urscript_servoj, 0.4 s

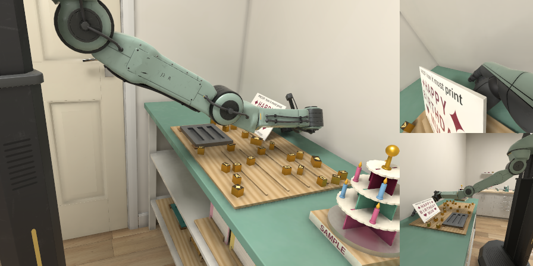R joints 25 55 31 63 -75 -16, 822 -87 30, -3 84 -54, 100 1 -4, 80, tips 19 -12 148, 19 122 149, 8 52 90, -13 49 80. Torso joints 494. Base. Camera -246 -674 452, 68 63 -38, 70 -71 6
servoj([0.4364, 0.9523, 0.5452, 1.1030, -1.3011, -0.2778])
rq_move(78)
set_thumb([0.019, -0.012, 0.148])
set_index([0.019, 0.122, 0.149])
set_middle([0.008, 0.052, 0.090])
set_ring([-0.013, 0.049, 0.080])
set_torso([0.494])
set_base([0.000, 0.000, 0.0000])

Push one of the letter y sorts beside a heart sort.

servoj([0.4319, 0.9198, 0.6047, 1.0959, -1.3087, -0.2513])
rq_move(79)
set_index([0.019, 0.124, 0.149])
set_base([0.000, 0.000, 0.0003])
